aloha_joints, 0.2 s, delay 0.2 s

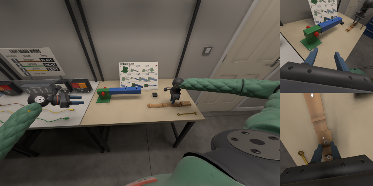R joints 51 84 -72 117 -103 73 -37, 572 -541 44, 0 0 -100, 94 -33 0, 27. L joints 33 47 -32 110 -86 61 -40, 751 181 181, 23 -82 -53, -96 -27 0, 55. Torso joints 709. Camera 138 -35 676, 69 -29 -66, -39 -92 0
[0.569, 0.827, -0.559, 1.924, -1.508, 1.059, -0.698, 0.50, 0.896, 1.463, -1.265, 2.033, -1.805, 1.271, -0.640, 0.25, 0.709]

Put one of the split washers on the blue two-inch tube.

[0.569, 0.826, -0.559, 1.924, -1.508, 1.059, -0.698, 0.50, 0.888, 1.460, -1.269, 2.029, -1.814, 1.260, -0.635, 0.25, 0.709]
